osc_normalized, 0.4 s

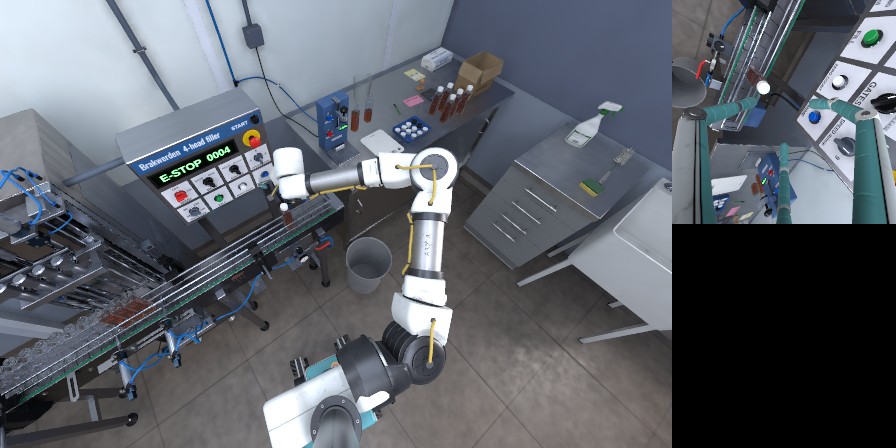R 691 -88 1225, 50 11 -86, 84 18 51, 90, tips 0 -54 200, 43 25 199, -44 26 199. Base. Camera 38 -35 1999, 47 -20 -86, -40 -91 0

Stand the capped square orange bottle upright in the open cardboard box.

[0.045, 0.004, -0.332, -0.072, 0.361, 0.003, 0.34, 0.000, 0.077, 0.000, -0.057, -0.036, 0.000, 0.060, -0.036, 0.000, 0.000, 0.000, 0.000]
